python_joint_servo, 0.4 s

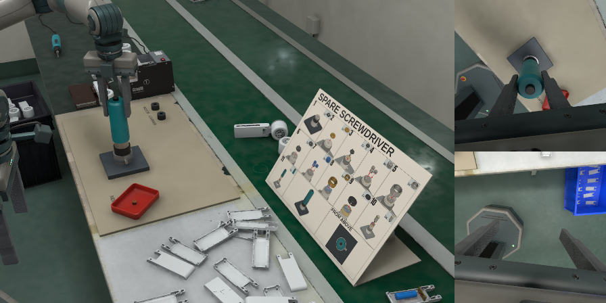R joints 100 64 -76 135 110 -103 73, 408 -309 236, 0 0 -100, 0 -100 0, 128. L joints 101 39 -94 103 99 -91 138, 596 195 185, 0 0 -100, 96 -27 0, 47. Torso joints 599. Base. Camera 651 -1083 897, 16 81 -56, 98 -19 0
right.servo_j([1.746, 1.119, -1.326, 2.348, 1.913, -1.799, 1.278])
right.gripper.move(0.128)
left.servo_j([1.768, 0.683, -1.632, 1.805, 1.733, -1.594, 2.414])
left.gripper.move(0.047)
torso.move(0.599)
base.move(0.000, 0.000, 0.000)

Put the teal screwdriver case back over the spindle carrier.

right.servo_j([1.748, 1.118, -1.325, 2.347, 1.915, -1.800, 1.279])
left.servo_j([1.759, 0.684, -1.651, 1.814, 1.719, -1.573, 2.419])
left.gripper.move(0.037)
